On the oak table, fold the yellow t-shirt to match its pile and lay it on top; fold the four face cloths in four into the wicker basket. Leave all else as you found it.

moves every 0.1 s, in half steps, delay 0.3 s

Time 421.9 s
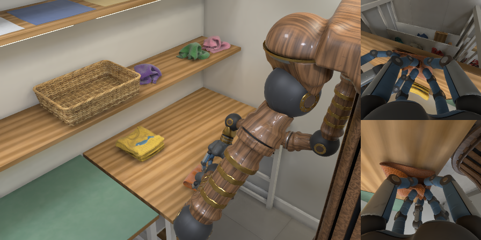C533 R529787568464589471530481406035t500473678i527500678m500527678r471500679e635708523 L520786546493581558509558419029t500525679i524500678m500476678r478500678e502690411

Rt500508496i489500495m499489495r512500495 Lt500493497i491500496m500509496r510500496
Rt500506497i491500496r510500496 Lt500493497i490500495m500510495r510500495
Rt500503499i495500498m500495498r505500498 Li494500497m500506497r506500497
Rt500500501i500500501m500500501r500500501 Lt500499500i499500500m500501500r501500500
Rt500498502i503500502m500503502r497500502 Lt500502501i503500502m500497502r497500502
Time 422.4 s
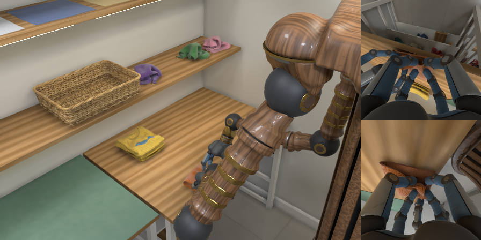C533 R529787568464589471530482406034t500473677i526500677m500526677r475500677e635708523 L520786546493581558509558419024t500522677i521500677m500479677r480500677e502690411

Rm500504502 Lt500503502i504500503m500496503r496500503
Ri503500501 Li504500502m500496502
Ri502500501r498500501 Li503500502m500497502r497500502
Ri502500501m500502501
R502498500t500499501i502500501r498500501 L502498498t500501501i502500501m500498501
R506486502m500502501r498500501 L506492490502500502500
R510472504 L510486482504500504500
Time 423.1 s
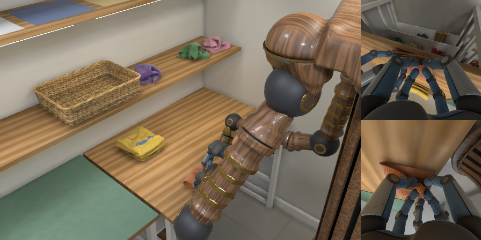C533 R529787568464589471530482406031t500474678i525500677m500525677r477500677e635708523 L520786546493581558509558419022t500521678i521500677m500480677r481500678e502690411

R514462506 L512480476504500506500
R516458510 L512476470504500508500t500502500i503500501m500497501r495500501
R514458516500502500500 L512474466502500508500
R510458520502504498500 L510474464500502508500
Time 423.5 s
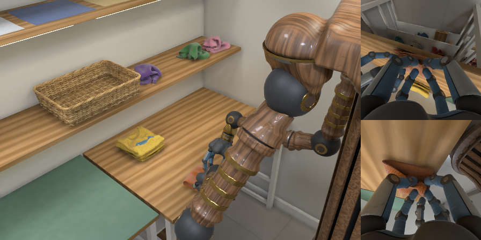C533 R530783568464589471530482406034t500473679i526500678m500527678r475500678e636708523 L521784543491580559508560420025t500522679i522500678m500478678r481500678e503690409

R508460524504508494500t500498500i503500501m500503501r495500501 L504474464498502510500
R506464526506510494500t500497500 L500476464498504512500r499500500
R502468528506512492500i503500501 L498476466496506512500
R502472528508514490500 L496476466496506512500
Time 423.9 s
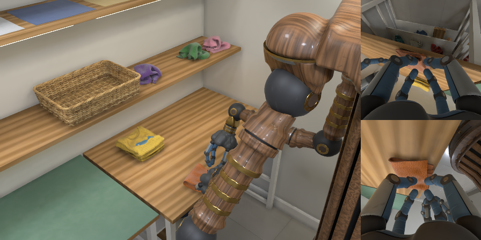C533 R532774572464589473527483405034t500473679i526500678m500527678r475500678e637709523 L523779536487579560504561421029t500524679i524500679m500476679r476500679e504688401

R500476528510516490500 L494480468496506512500
R498480524510516490500 L492482472494506512500e474478494
R498484522508514492500 L496484476494506510500e442464520
R500486520506512492500 L494486484496506510500e418450546
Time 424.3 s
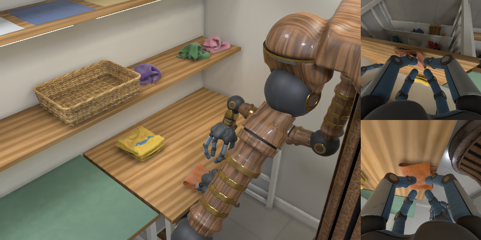C533 R533767579468593482516487402040t500470679i529500679m500529679r470500679e635708524 L522773528482579559495559420029t500524679i525500679m500476679r476500679e501684395

R500492512504508494500 L496490494e440464542
Le476486520
R504498498
hold
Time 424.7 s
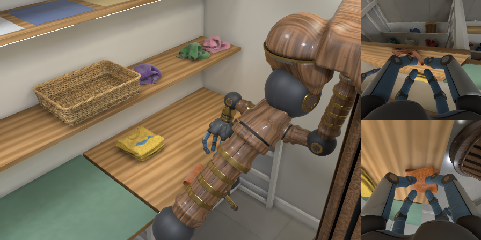C533 R532764584472595490505491401040t500470679i529500679m500529679r470500679e632708524 L520770524479579557487556418029t500524679i525500679m500476679r475500679e489677398

hold
hold
hold
R502502502
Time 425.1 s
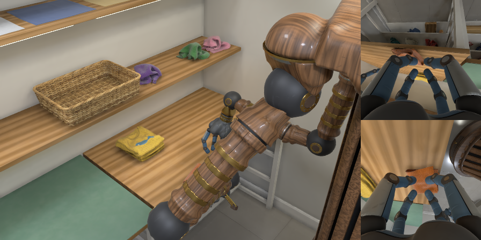C533 R532764584473596490505491400040t500470679i529500679m500529679r470500679e631708524 L520770523479579557487556418029t500524679i525500679m500476679r475500679e486675400

hold
L502498500
hold
hold
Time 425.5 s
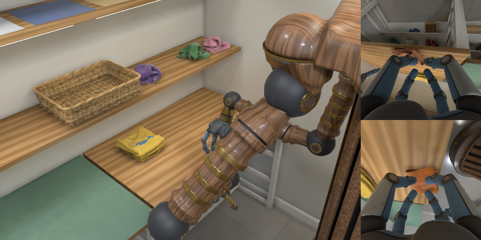C533 R532765584473596490505491400040t500470679i529500679m500529679r470500679e631708524 L520770524479579557487556418029t500524679i525500679m500476679r475500679e486675401

R494500500502500498500 L506502504496504506500t500504500i504500500m500496500r496500500
R486500500504500496500 L512506508490506510500t500510500i510500500m500490500r490500500
R480500502506502494500 L516506512488508510500t500515500i515500500m500485500r485500500
R478500502506502494500 L516506514488510512500t500516500i517500500m500483500r483500500
R476500502506500494500 L516506516488510514500
R476500500506500492500 L518506518486510516500
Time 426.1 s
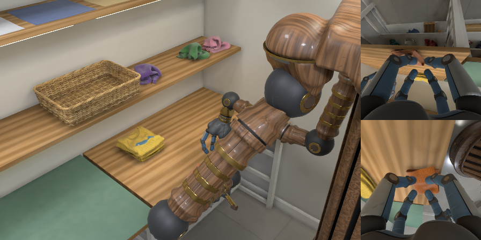C533 R531765584474596492505493400040t500470679i529500679m500529679r470500679e629708524 L521771524477580555483552417037t500528679i528500679m500472679r472500679e486676404

R474500500504500492500e454490496 L520508520486510516500
R472500502504500494500e452488496 L520508522486512518500
R468502500506498492500 L522508522484512520500
R468502500506498492500 L522510522484512522500
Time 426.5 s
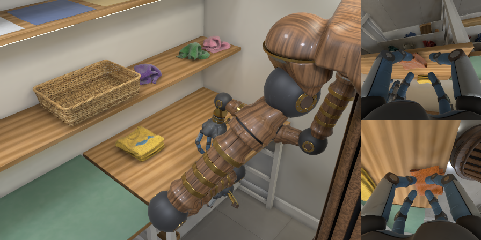C533 R525765585479598496504497400040t500470679i529500679m500529679r470500679e622706524 L524773528473583549471542414068t500544679i544500679m500456679r456500679e486678415

R468504500506498492500 L522512522484514522500
R468504500504498492500 L522512522484514522500
R466504500504498494500 L524512522484514524500
R466506500504498494500 L524512522486516526500
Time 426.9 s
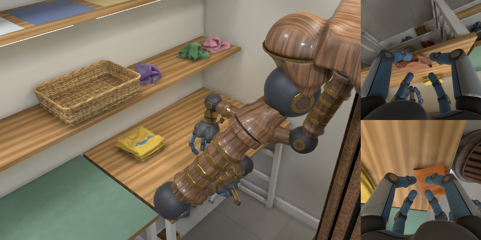C533 R518766585485599499505500400040t500470679i529500679m500529679r470500679e612704524 L528775532465583543458527413069t500544679i545500679m500455679r455500679e489682428

R468510498504496494500 L524514522486516526500
R468510496504496494500 L524514520486516524500
R468512496502496494500 L526514518486516524500
R470514496502496496500 L524516518488516526500
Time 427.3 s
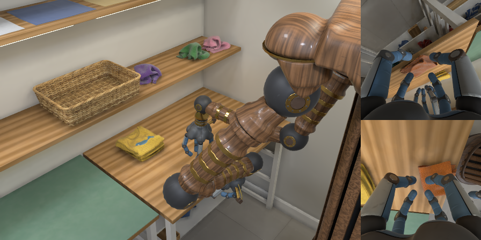C533 R510768585491600502506502400040t500470679i529500679m500529679r470500679e603700524 L532778537455581537445507417070t500544679i545500679m500455679r455500679e495686442

R472516494502496496500 L524518516490516526500
R474518492502494496500 L522518514490516526500
R476520492500492498500 L522518512490516526500
R478520492498490498500 L522518512490516526500
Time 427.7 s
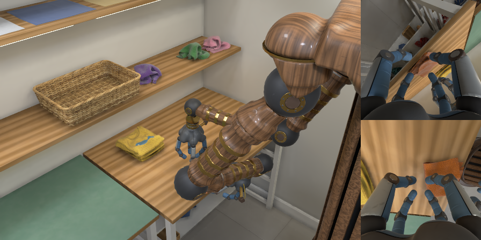C533 R503771585496600503510503401040t500470679i529500679m500529679r470500679e594696526 L536782542444575535435487425070t500544679i545500679m500455679r455500679e503690453

R482522494496490498500 L520518510492516524500
R484524494496490498500 L520518508492516524500
R488526494498492498500 L518518506492514524500
R492526494498494500500 L516516506494514522500
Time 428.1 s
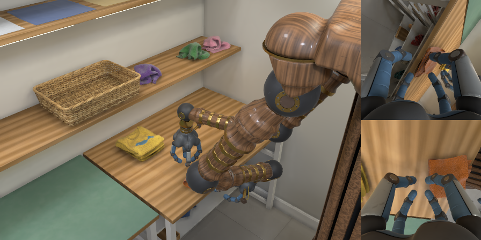C533 R497776583499600502516503401040t500470679i529500679m500529679r470500679e587692528 L540786545434566537431468435070t500544679i545500679m500455679r455500679e513693463

R496526496 L516516506496514520500
R498526498 L516514506496512520500
R500524498 L514514504496510518500
R502522498 L512512504496510516500
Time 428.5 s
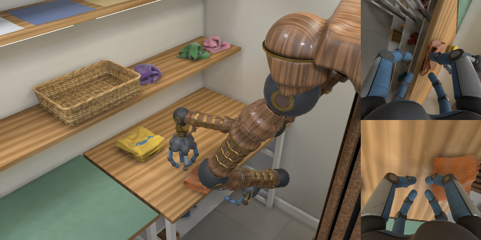C533 R494782582500600500522500402040t500470679i529500679m500529679r470500679e582689531 L544789547428556541432452445070t500544679i545500679m500455679r455500679e522695469

R502522498 L512510502496510514500
R502518500 L510508502496508512500
R502510500 L506504502498506508500
hold
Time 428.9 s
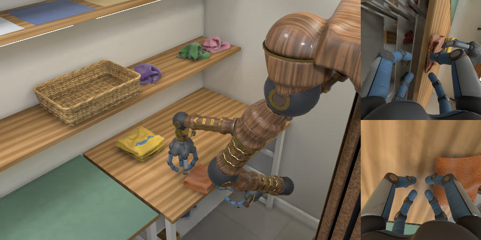C533 R494788582500600499522499403040t500470679i529500679m500529679r470500679e581687533 L546792548424546546435440452070t500544679i545500679m500455679r455500679e531696472

L500500498
hold
hold
hold
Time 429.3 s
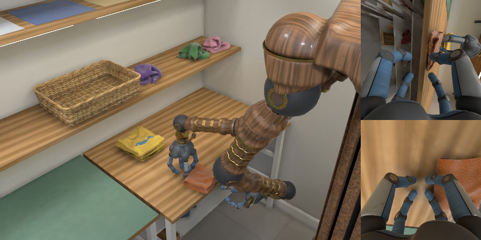C533 R494791582500600500522500402040t500470679i529500679m500529679r470500679e580687534 L547793549423542548437436456070t500544679i545500679m500455679r455500679e534697473

R502496498
hold
hold
hold
R506498494
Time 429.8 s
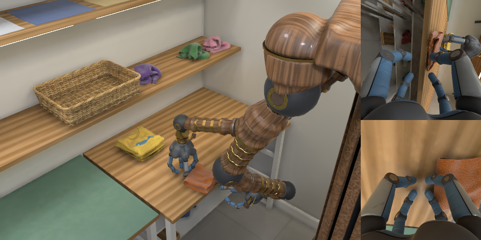C533 R494791582500600500522500402040t500470679i529500679m500529679r470500679e580687533 L547794549423542548437436456070t500544679i545500679m500455679r455500679e534697473

R512496492
R514498490
R516498490e506506488
R518498490
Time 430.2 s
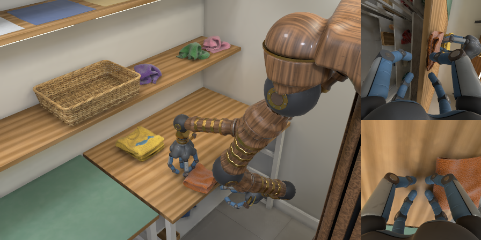C533 R495791581500600499522500402040t500470679i529500679m500529679r470500679e581687533 L547794549423542548437436456070t500544679i545500679m500455679r455500679e534697473

R518498488
R520500488
R522500488
R520498488
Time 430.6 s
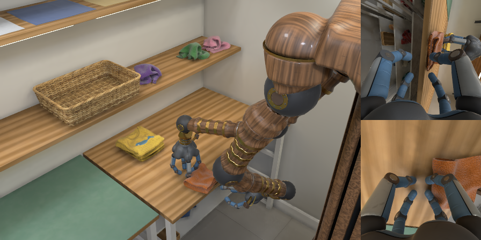C533 R498790580499600500522500402040t500470679i529500679m500529679r470500679e584690530 L547794549423542548437436456070t500544679i545500679m500455679r455500679e534697473

R520500486
R516498488
R516500490
R514498490
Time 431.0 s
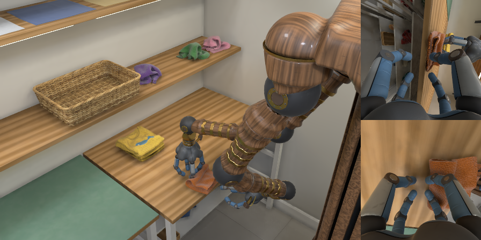C533 R502791577500600500522500402040t500470679i529500679m500529679r470500679e590694527 L547794549423542548437436456070t500544679i545500679m500455679r455500679e534697473

R512498492
hold
hold
hold
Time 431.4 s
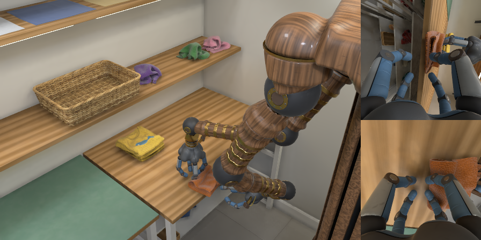C533 R505791575500600500522500402040t500470679i529500679m500529679r470500679e594696525 L547794549423542548437436456070t500544679i545500679m500455679r455500679e534697473

R504500498 L496498500
R506500496 L490498502
R506498496 L486498504
R506498496 L484498506
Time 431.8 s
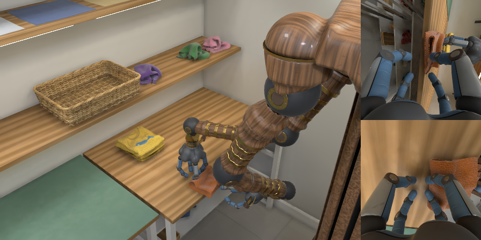C533 R505791575500600500522500402040t500470679i529500679m500529679r470500679e594696525 L547794549423542548437436456070t500544679i545500679m500455679r455500679e534697473

R506498496 L480498506
R508498494 L478498506
R508498494 L478498504
R508500494 L478498504
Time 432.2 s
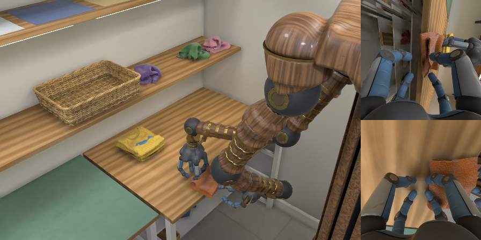C533 R506791574500600500522500402040t500470679i529500679m500529679r470500679e596697525 L544793550423542548437436456070t500544679i545500679m500455679r455500679e532696474

R508498494 L478498506
R508498496 L478498508
R506498496 L480498506
R506500496 L482498504
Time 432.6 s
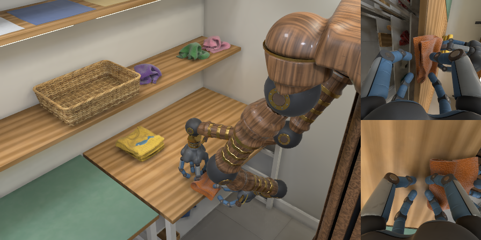C533 R508791573500600500522500402040t500470679i529500679m500529679r470500679e597698524 L538793552423542548437436456070t500544679i545500679m500455679r455500679e529695474

R506500496 L486498502
R506498496 L488498502
L494498502
hold
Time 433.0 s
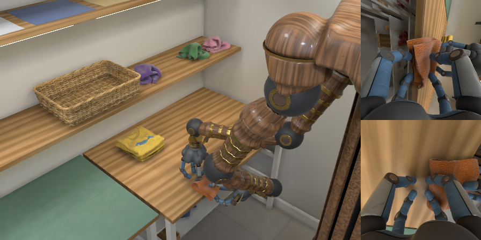C533 R509791573500600500522500402040t500470679i529500679m500529679r470500679e599699524 L534793553423542548437436456070t500544679i545500679m500455679r455500679e526694474

hold
hold
R498492502500500498500t500499500i502500500m500502500r499500500
R492486506498500494500t500493500i507500500m500507500r493500500
R488482508496500492500t500488500i513500500m500513500r488500500
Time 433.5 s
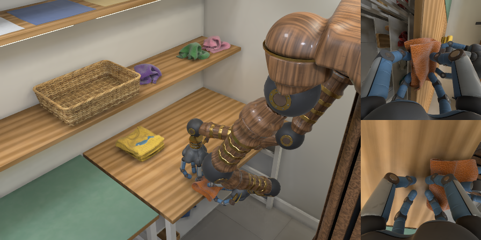C533 R509791572500600500522500402040t500470679i529500679m500529679r470500679e600699523 L533793554423542548437436456070t500544679i545500679m500455679r455500679e525693474

R486480506494500492500t500489500r489500500
R488478506494500490500
R490476506494500488500
R494476502492500488500
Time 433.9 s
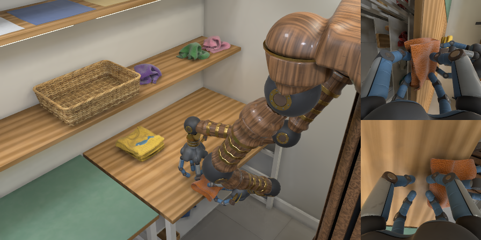C533 R508788574503600498522497403052t500464679i535500679m500535679r465500679e595697525 L533793553423542548437436456070t500544679i545500679m500455679r455500679e525693474

R500478500492500488500
R506484496492500486500
R510486494492500486500
R514488492492500486500
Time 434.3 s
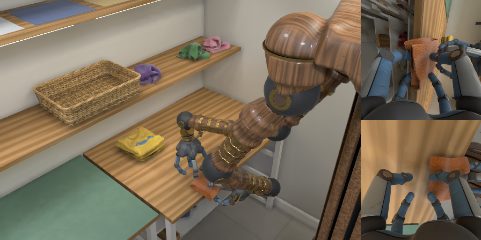C533 R506784575511599492522490403066t500457679i542500679m500542679r458500679e586691529 L533793554423542548437436456070t500544679i545500679m500455679r455500679e525693474

R518490488492500486500
R518492488492500488500
R518494488492500490500
R516494490494500490500
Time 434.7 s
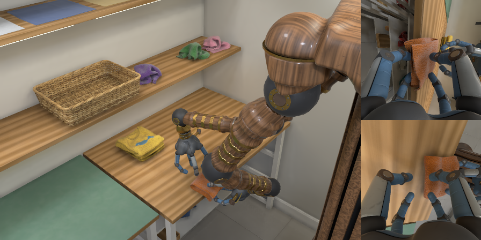C533 R508781573522597486520482404066t500457679i542500679m500543679r458500679e580687532 L533793554423542548437436456070t500544679i545500679m500455679r455500679e525693474

R512496492496498492500
R508498494
R506498496498500498500
hold
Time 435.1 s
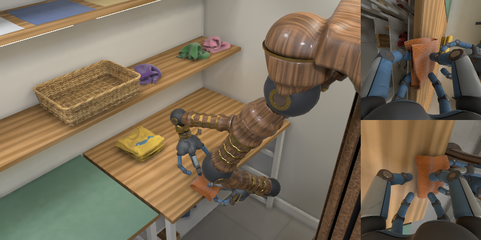C533 R511780571530594481518475405066t500457679i542500679m500543679r458500679e578685534 L533793553423542548437436456070t500544679i545500679m500455679r455500679e525693474

hold
R502504498t500502500i497500500m500497500r503500500
R502510498t500504500i495500500m500495500r504500500
R504514496t500504500
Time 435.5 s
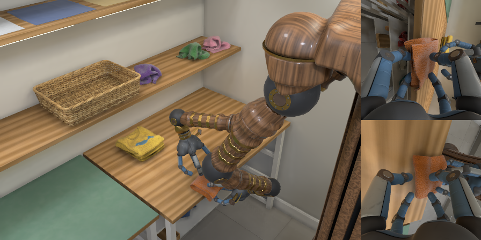C533 R512780570532593480518473405066t500457679i542500679m500543679r458500679e577684534 L533793553423542548437436456070t500544679i545500679m500455679r455500679e525693474

R504516496t500503499i495500498m500495498r505500498
R504518496t500509497i486500495m500486495r515500495
R504518496t500501500i497500499m500497499r503500499
R502518496t500505499i493500498m500493498r507500498
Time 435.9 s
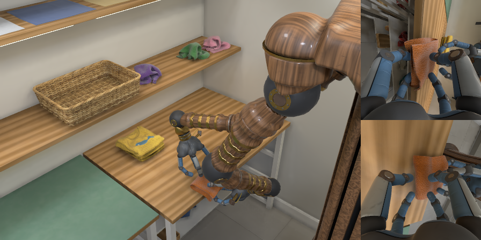C533 R513782570532593480518473405059t500461679i539500679m500539679r461500679e576683535 L533793553423542548437436456070t500544679i545500679m500455679r455500679e525693474

R502516496t500496502i507500503m500507503r492500503
R504512496
R504510496
R504506496m500504501
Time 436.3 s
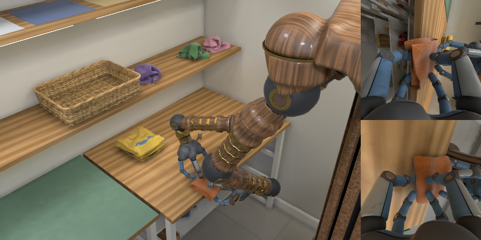C533 R513786569532592480518473405047t500465677i531500676m500531676r469500676e575682537 L533793553423542548437436456070t500544679i545500679m500455679r455500679e525693474

hold
Ri501500500m500503501
hold
Rt500503500i498500500m500499501r503500500
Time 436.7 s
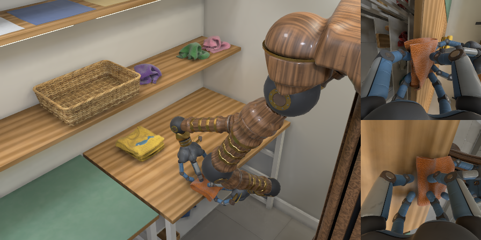C533 R513789569532593480518473405054t500462679i537500679m500536678r463500679e575682537 L533793553423542548437436456070t500544679i545500679m500455679r455500679e525693474

Rt500505500i496500500m500495500r505500500
R504500498t500505500i496500500
Rt500505500i495500500m500494500r505500500
Rt500505500i495500500m500495500r505500500
Rt500505500i495500500m500496500r505500500
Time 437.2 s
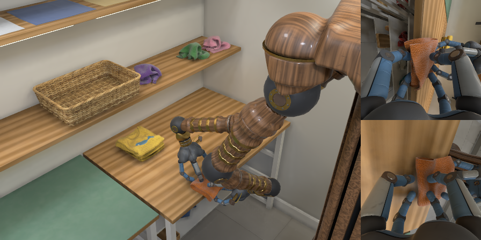C533 R513789569532593480518473405050t500466679i535500679m500535679r465500679e575682537 L533793553423542548437436456070t500544679i545500679m500455679r455500679e525693474

Rt500505500i495500500m500495500r505500500
Rt500505500i495500500m500495500r505500500
Rt500505500i494500500m500495500r505500500
Rt500505500i494500500m500494500r506500500
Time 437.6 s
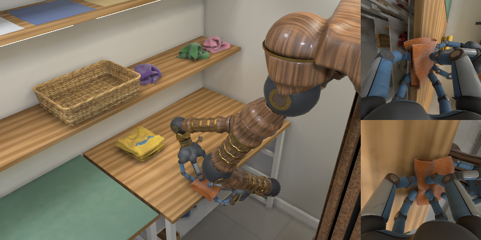C533 R513789569532593480518473405038t500472679i530500679m500529679r471500679e575682537 L533793553423542548437436456070t500544679i545500679m500455679r455500679e525693474

Rt500505500i493500500m500494500r506500500
Rt500506500i493500499m500493499r506500500
Rt500506499i492500498m500491498r507500499
Rt500506499i491500498m500491498r507500499
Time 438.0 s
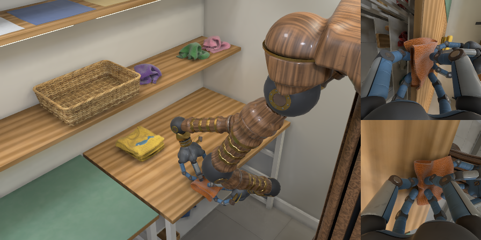C533 R513789569532593480518473405029t500477679i526500680m500526680r476500680e575682537 L533793553423542548437436456070t500544679i545500679m500455679r455500679e525693474

Rt500507499i497500498m500491498r507501499
Rm499491498r506501499
Rt500507499m499496498r507501499
Rt500502499i497499499r507501499
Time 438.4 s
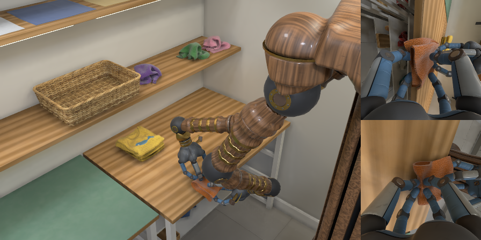C533 R513789569532593480518473405019t500482680i522500681m501521681r482499680e575682537 L533793554423542548437436456070t500544679i545500679m500455679r455500679e525693474

Ri498499499r508501499
Rr509501498
Rt500508496i489499495m499488494r512501493
Rt500520489i472500484m498472483r527501481
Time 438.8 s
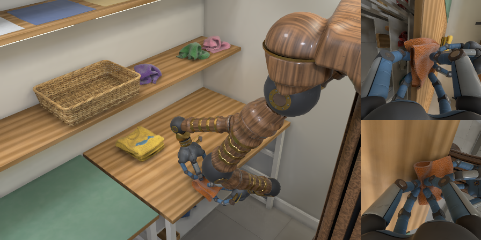C533 R513789569532593480518473405016t500485680i523501680m501521681r486499681e575682537 L533793553423542548437436456070t500544679i545500679m500455679r455500679e525693474

Rt500529480i458500470m498458469r540501466
Rt500530478i455499466m498456465r542501463
Rr542501463
Ri457498467
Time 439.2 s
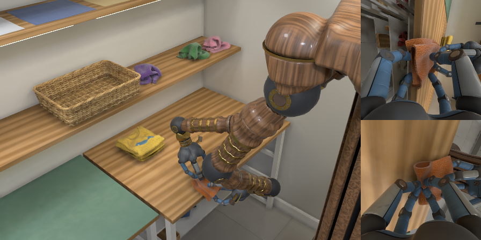C533 R513789569532593480518473405009t500489678i522501679m502517679r490499679e575682537 L533793553423542548437436456070t500544679i545500679m500455679r455500679e525693474

hold
R504500498
R504502498m498458466
R504502498
hold
R506502496
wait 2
R506504496
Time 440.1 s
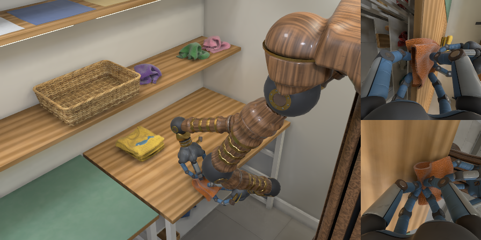C533 R513789569532593480518473405007t500490678i520502679m502517679r491499679e575682537 L533793553423542548437436456070t500544679i545500679m500455679r455500679e525693474

hold
R506504496
R508504496
hold
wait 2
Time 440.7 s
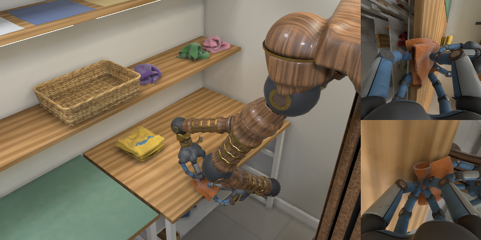C533 R514790568532593480518473405007t500490678i520502679m502516679r491499679e576682537 L533793553423542548437436456070t500544679i545500679m500455679r455500679e525693474

hold
R498500502502500502500 L512500486
R488496506504500504500 L522500472498500498500
R482492510504500504500 L528498466498500496500e494502492
R480488512504500506500 L526496464498500496500
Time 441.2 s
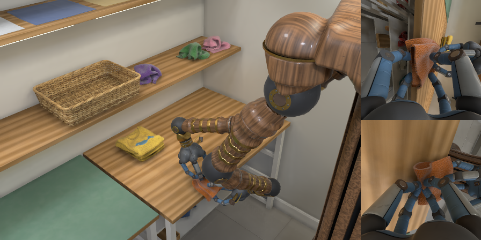C533 R514790568532593480518473405007t500490678i520502679m502516679r491499679e576683537 L533793553423542548437436456070t500544679i545500679m500455679r455500679e525693474

R478486514504500508500 L520496462496498496500
R478482514506500508500e492494496 L512492460496496494500
R482480512506500508500e498500488 L500486460496494492500
R484478508508502510500e508510484 L488482460494492490500
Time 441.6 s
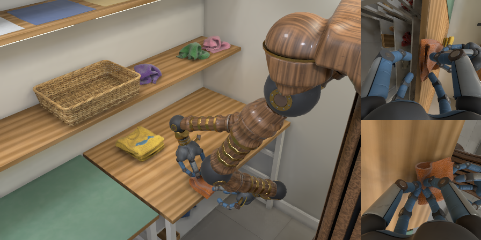C533 R509788571528594482519476405007t500490678i520502679m502516679r491499679e575681538 L538793546425546548435437458070t500544679i545500679m500455679r455500679e524694471

R488478506508502512500 L474476462492490490500
R490478504508504514500 L464472464492490488500
R496476502510506514500 L450468466492488486500
R500472500512506514500 L438464468492488486500
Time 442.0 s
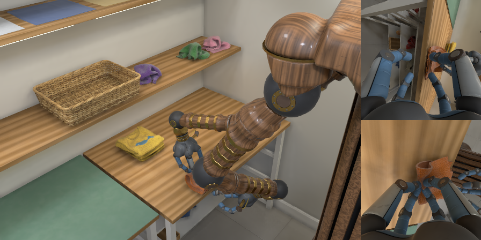C533 R505784574522597486519482404007t500490678i520502679m502516678r491499679e575683535 L537790537426553542432440457070t500544679i545500679m500455679r455500679e517693467

R502472498512506516500 L430462468494490488500
R504470496512506516500 L424460470494494488500
R508468494512508516500 L422460474494498490500
R510468492512508516500 L424460476496500492500
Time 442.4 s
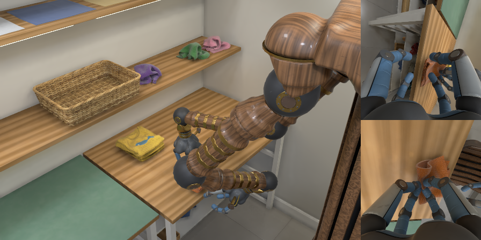C533 R503779575510599494517492402007t500490678i520501679m502516678r491498679e584690528 L526783529430563534430445455070t500544679i545500679m500455679r455500679e501686461

R512468490510506516500 L426460478498504494500
R512466490510506516500 L430462480496506492500
R510466490510506514500 L434464482496506492500
R510466490510504514500 L436466484496508492500
